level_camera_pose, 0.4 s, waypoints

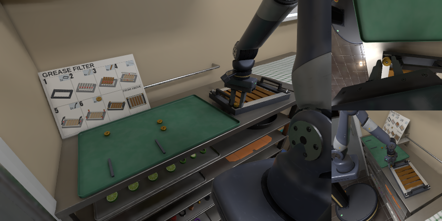R 278 364 599, 0 100 0, -67 0 74, 29. Base. Camera 417, -5 52 85, 99 10 0
R570591400500600500433500574029 B500500500

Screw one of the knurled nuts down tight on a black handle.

R570591400500600500430500571012
